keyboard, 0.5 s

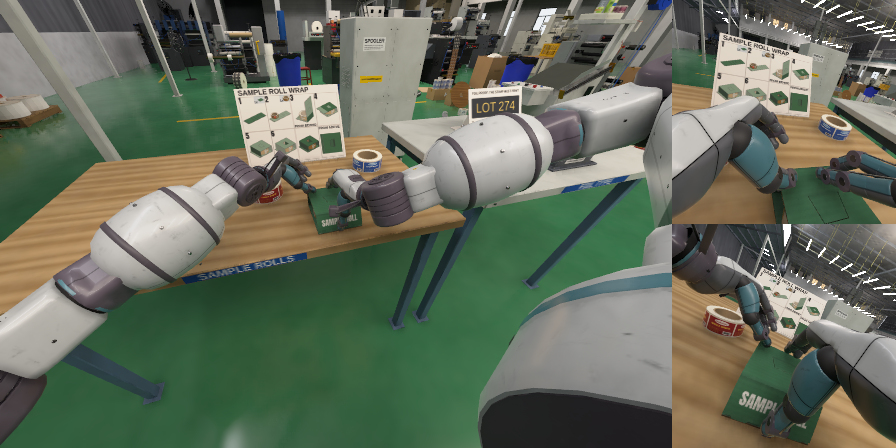R 2 384 532, -24 89 39, -20 -44 88, 119, tips 22 -11 151, 30 128 154, 6 130 154. L -88 356 615, 64 67 38, 34 19 -92, 47, tips 21 -24 153, 30 -91 154, 6 -92 154. Camera 438, 0 65 76, 100 0 0

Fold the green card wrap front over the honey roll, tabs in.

R> a1 r3 w7 x12 L> z7 thumb 2 0 1
